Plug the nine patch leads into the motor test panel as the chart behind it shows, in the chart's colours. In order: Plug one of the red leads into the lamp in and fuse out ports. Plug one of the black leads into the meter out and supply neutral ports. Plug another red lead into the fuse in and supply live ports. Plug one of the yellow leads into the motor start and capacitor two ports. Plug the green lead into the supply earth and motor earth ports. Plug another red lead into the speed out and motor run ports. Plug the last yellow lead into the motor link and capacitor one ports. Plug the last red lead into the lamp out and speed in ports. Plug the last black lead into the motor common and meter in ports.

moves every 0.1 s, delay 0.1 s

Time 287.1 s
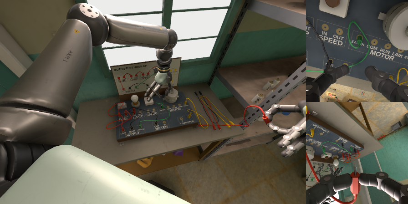C550 R597586297426566510470481406008t500484629i523596635m500510631r477598633e646541212 L520629370503598482591505542022t500521645i523398629m500481646r477398629e461532338 E522550

R503451486506498514500e497488485
R502455488506498513500e498492488
R502459489504499508500e497489493
R501464491501499503500e496482498
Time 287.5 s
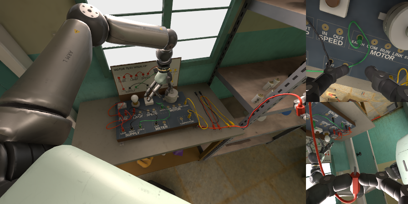C550 R599565292414549513476484404008t500484629i523596635m500510631r477598633e646538204 L520629370503598482591505542022t500521645i523398629m500481646r477398629e461532339 E522550

R500471493e496481501
R499477495e496483501
R499487497
hold
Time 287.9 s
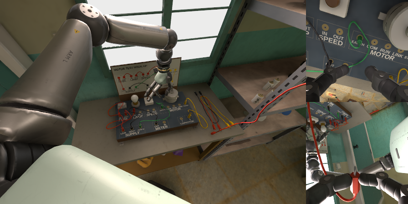C550 R600551288413547513477485404008t500484629i523596635m500510631r477598633e644531202 L520629370503598482591505542022t500521645i523398629m500481646r477398629e461532339 E522550

hold
R498500499
hold
hold
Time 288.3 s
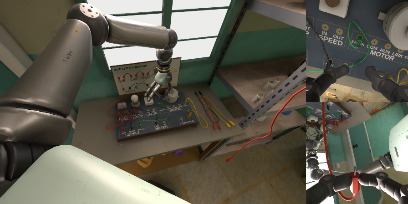C550 R600551288413547513477484404008t500484629i523596635m500510631r477598633e644530202 L520629370503598482591505542022t500521645i523398629m500481646r477398629e461532339 E522550

R497499499 L497499499
R496499499 L497500500
hold
hold
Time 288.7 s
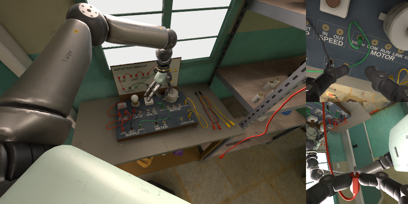C550 R600551288413547513477484404008t500484629i523596635m500510631r477598633e644531202 L520629370503598482591505542022t500521645i523398629m500481646r477398629e460532339 E522550

R498499499
hold
hold
hold
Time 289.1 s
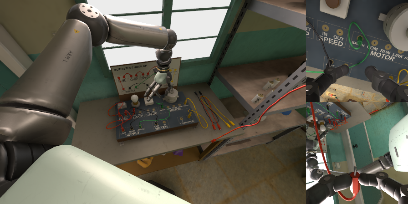C550 R600551288413547513477484404008t500484629i523596635m500510631r477598633e644531202 L520630370503598482591505542022t500521645i523398629m500481646r477398629e460532339 E522550

hold
hold
hold
hold
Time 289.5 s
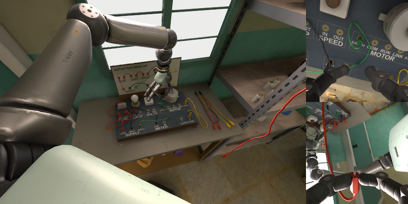C550 R600551288413547513477484404008t500484629i523596635m500510631r477598633e644531202 L520630370503598482591505542022t500521645i523398629m500481646r477398629e460532339 E522550

hold
hold
hold
hold
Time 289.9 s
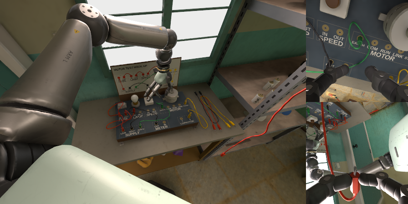C550 R600551288413547513477484404008t500484629i523596635m500510631r477598633e644531202 L520630370503598482591505542022t500521645i523398629m500481646r477398629e460532339 E522550

hold
hold
hold
hold
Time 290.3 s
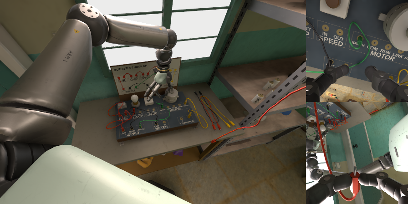C550 R600551288413547513477484404008t500484629i523596635m500510631r477598633e644531202 L520630370503598482591505542022t500521645i523398629m500481646r477398629e460532339 E522550

hold
hold
hold
hold
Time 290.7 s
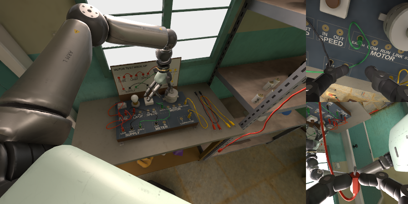C550 R600551288413547513477484404008t500484629i523596635m500510631r477598633e644531202 L520630370503598482591505542022t500521645i523398629m500481646r477398629e460532339 E522550

hold
hold
hold
hold
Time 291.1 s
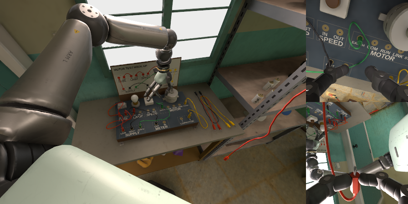C550 R600551288413547513477484404008t500484629i523596635m500510631r477598633e644531202 L520630370503598482591505542022t500521645i523398629m500481646r477398629e460532339 E522550

hold
hold
hold
hold
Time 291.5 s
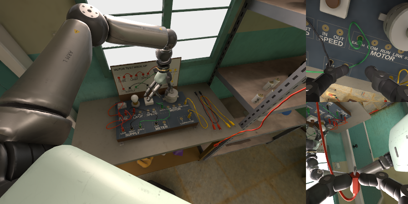C550 R600551288413547513477484404008t500484629i523596635m500510631r477598633e644531202 L520630370503598482591505542022t500521645i523398629m500481646r477398629e460532339 E522550

hold
hold
hold
hold
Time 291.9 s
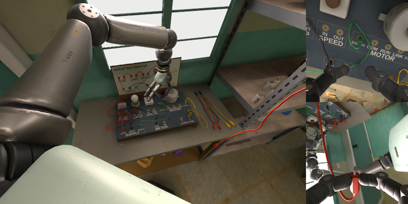C550 R600551288413547513477484404008t500484629i523596635m500510631r477598633e644531202 L520630370503598482591505542022t500521645i523398629m500481646r477398629e460532339 E522550

hold
hold
hold
hold
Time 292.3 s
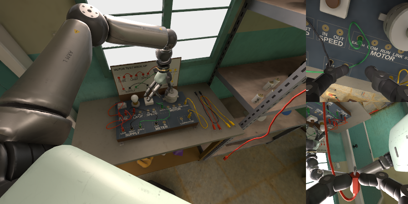C550 R600551288413547513477484404008t500484629i523596635m500510631r477598633e644531202 L520630370503598482591505542022t500521645i523398629m500481646r477398629e460532339 E522550

hold
hold
hold
hold
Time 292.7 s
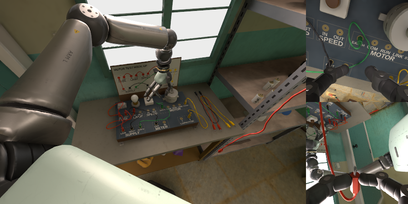C550 R600551288413547513477484404008t500484629i523596635m500510631r477598633e644531202 L520630370503598482591505542022t500521645i523398629m500481646r477398629e460532339 E522550

hold
hold
hold
hold
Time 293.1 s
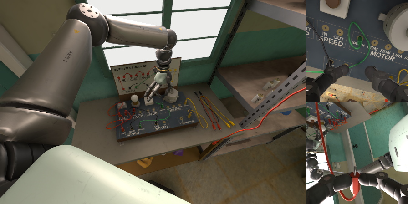C550 R600551288413547513477484404008t500484629i523596635m500510631r477598633e644531202 L520630370503598482591505542022t500521645i523398629m500481646r477398629e460532339 E522550

hold
hold
hold
hold
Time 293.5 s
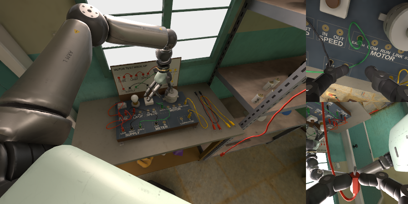C550 R600551288413547513477484404008t500484629i523596635m500510631r477598633e644531202 L520630370503598482591505542022t500521645i523398629m500481646r477398629e460532339 E522550

hold
hold
hold
hold
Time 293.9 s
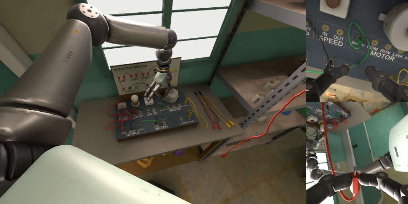C550 R600551288413547513477484404008t500484629i523596635m500510631r477598633e644531202 L520630370503598482591505542022t500521645i523398629m500481646r477398629e460532339 E522550

hold
hold
hold
hold
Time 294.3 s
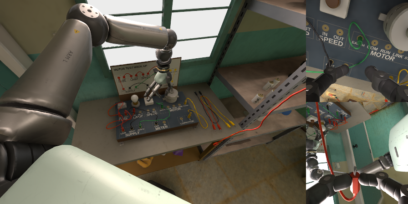C550 R600551288413547513477484404008t500484629i523596635m500510631r477598633e644531202 L520630370503598482591505542022t500521645i523398629m500481646r477398629e460532339 E522550

hold
hold
hold
hold
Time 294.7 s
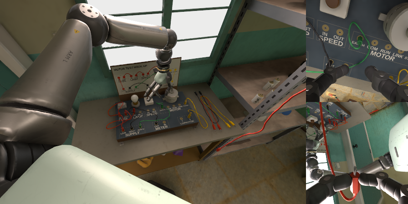C550 R600551288413547513477484404008t500484629i523596635m500510631r477598633e644531202 L520630370503598482591505542022t500521645i523398629m500481646r477398629e460532339 E522550

hold
hold
hold
hold
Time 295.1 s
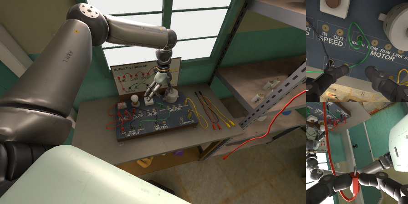C550 R600551288413547513477484404008t500484629i523596635m500510631r477598633e644531202 L520630370503598482591505542022t500521645i523398629m500481646r477398629e460532339 E522550

hold
hold
hold
hold
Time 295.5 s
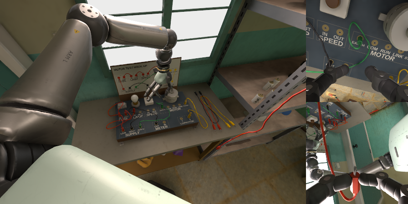C550 R600551288413547513477484404008t500484629i523596635m500510631r477598633e644531202 L520630370503598482591505542022t500521645i523398629m500481646r477398629e460532339 E522550

hold
hold
hold
hold
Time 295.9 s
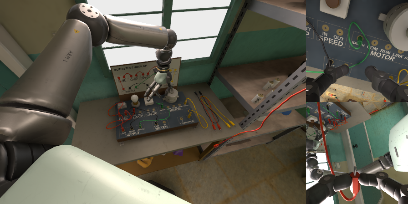C550 R600551288413547513477484404008t500484629i523596635m500510631r477598633e644531202 L520630370503598482591505542022t500521645i523398629m500481646r477398629e460532339 E522550

hold
hold
hold
hold
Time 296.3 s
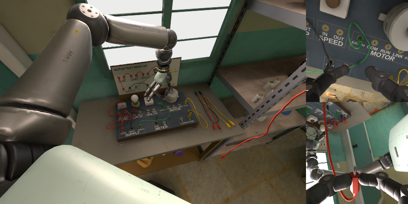C550 R600551288413547513477484404008t500484629i523596635m500510631r477598633e644531202 L520630370503598482591505542022t500521645i523398629m500481646r477398629e460532339 E522550

hold
hold
hold
hold
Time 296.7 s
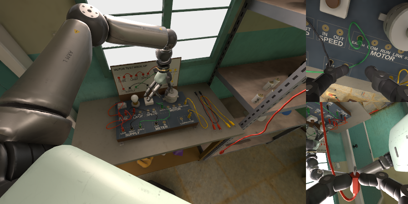C550 R600551288413547513477484404008t500484629i523596635m500510631r477598633e644531202 L520630370503598482591505542022t500521645i523398629m500481646r477398629e460532339 E522550

hold
hold
hold
hold
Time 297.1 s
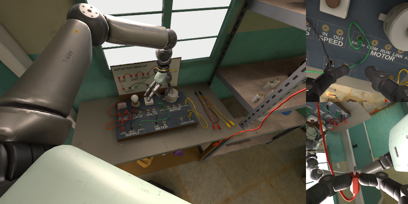C550 R600551288413547513477484404008t500484629i523596635m500510631r477598633e644531202 L520630370503598482591505542022t500521645i523398629m500481646r477398629e460532339 E522550

hold
hold
hold
hold
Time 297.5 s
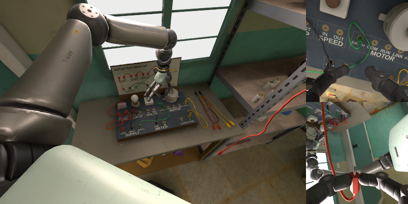C550 R600551288413547513477484404008t500484629i523596635m500510631r477598633e644531202 L520630370503598482591505542022t500521645i523398629m500481646r477398629e460532339 E522550

hold
hold
hold
hold
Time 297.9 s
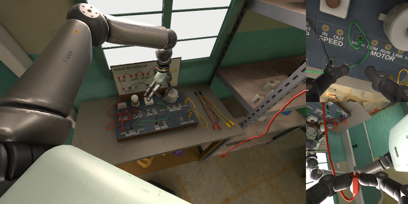C550 R600551288413547513477484404008t500484629i523596635m500510631r477598633e644531202 L520630370503598482591505542022t500521645i523398629m500481646r477398629e460532339 E522550

hold
R494489508
R490480518e497485514
R487478522 L498499499
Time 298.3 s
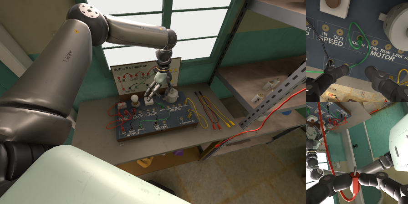C550 R599549290413547513477485404008t500484629i523596635m500510631r477598633e644530203 L520629370503598482591505542022t500521645i523398629m500481646r477398629e460532339 E522550

R487480521
R488486521
R489492521
R490496521
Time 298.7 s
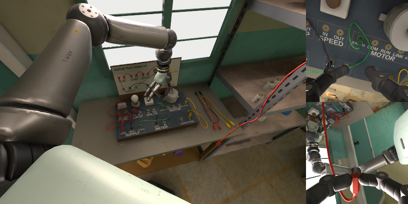C550 R595541299413547512478484404008t500484629i523596635m500510631r477598633e643525211 L520630370503598482591505542022t500521645i523398629m500481646r477398629e460532339 E522550

R489498520
R488499521
R488499521
R488499521
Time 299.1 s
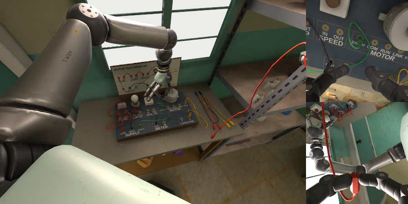C550 R590541309413547512478484404008t500484629i523596635m500510631r477598633e642524219 L520629370503598482591505542022t500521645i523398629m500481646r477398629e460532339 E522550

R488501521
R489503521
R489504519
R489508511
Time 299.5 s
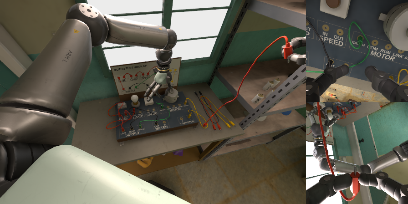C550 R586541318413547512478484404008t500484629i523596635m500510631r477598633e640524227 L520629370503598482591505542022t500521645i523398629m500481646r477398629e460532338 E522550

R487514502
R481520495
R472524492
R463525492499498500500
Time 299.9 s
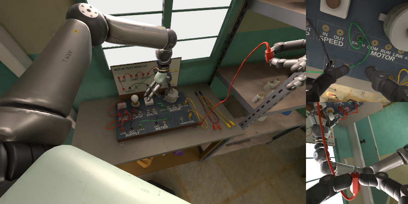C550 R579549320413547513478484404008t500484629i523596635m500510631r477598633e642531228 L520629369503598482591505542022t500521645i523398629m500481646r477398629e460532338 E522550

R457524492498495499500
R452523492498494499500
R449523491498493500500
R451523490498493500500
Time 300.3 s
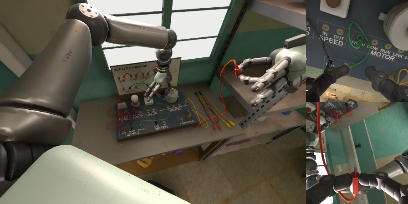C550 R563559318413548506483482403008t500484629i523596635m500510631r477598633e642535232 L520629370503598482591505542022t500521645i523398629m500481646r477398629e460532338 E522550

R453524490498494500500
R453527490498494500500
R454530491498493500500t500504498m500495498
R457533492498493500500e488509530
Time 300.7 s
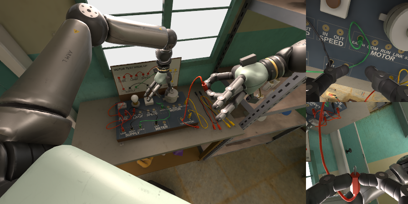C550 R542570314412548496493479402008t500484629i523596635m500510631r477598633e640540242 L520629370503598482591505542022t500521645i523398629m500481646r477398629e460532338 E522550

R458536492498494500500 L498499498500501499500
R462539492498494500500 L494495491498501494500
R467541494498494500500 L490490483496501488500
R476541505498494499500 L486485476495501485500
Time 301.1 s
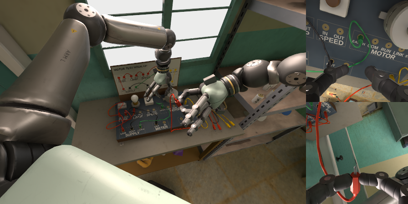C550 R523588310413547484504475403007t500484629i523596635m500510631r477598633e632548258 L518628367509598480591500541022t500521645i523398629m500481646r477398629e450532339 E522550

R486540516499493499500 L483481470495501485500
R493540521498493500500 L482478464495500485500
R495540521498494500500 L482477460495501485500
R495536519498494500500 L483479459496501485500e442508481
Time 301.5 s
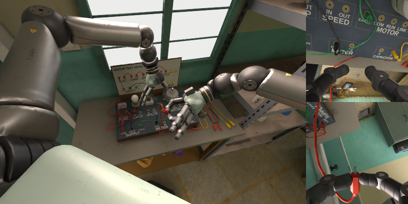C550 R518604315415547475513473405007t500484629i523596635m500510631r477598633e625552268 L513621356527593474590485541022t500521645i523398629m500481646r477398629e430533336 E522550

R495533517498494500500 L484480459496501485500
R495529515499494500500 L486483462495501484500
R496526513499494499500 L490487467495501484500
R497521511498494499500 L495494474496501485500
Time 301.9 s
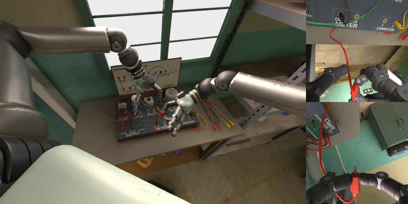C550 R515620324418546465523470408007t500484629i523596635m500510631r477598633e610556282 L506613338549581468584465541022t500521645i523398629m500481646r477398629e401540324 E522550

R499516509498494500500 L500499479497500486500
R500508504 L502501488498500491500
hold
L501499498
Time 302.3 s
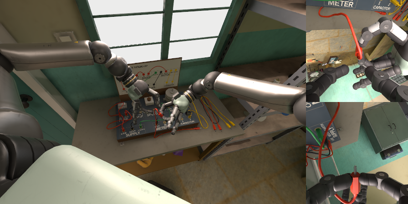C550 R515626327421545458529467410007t500484629i523596635m500510631r477598633e603557286 L506612331562571465577453542022t500521645i523398629m500481646r477398629e395545319 E522550

R501499498 L501499498
hold
hold
R501499498
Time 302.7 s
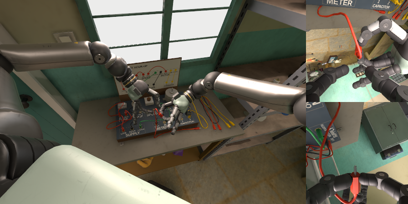C550 R514626327421545458529468410007t500484629i523596635m500510631r477598633e602557286 L506612331562571465578453542022t500521645i523398629m500481646r477398629e394545319 E522550

R502500498 L502499498
hold
hold
hold
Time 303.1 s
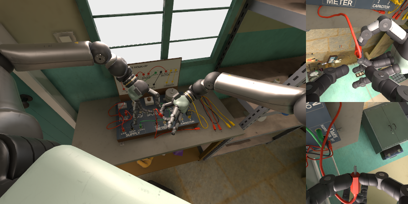C550 R515626327421545459529468410007t500484629i523596635m500510631r477598633e603557286 L506612331562571465578453542022t500521645i523398629m500481646r477398629e394545319 E522550

hold
hold
L506508497502503499500
L511516496503506498500
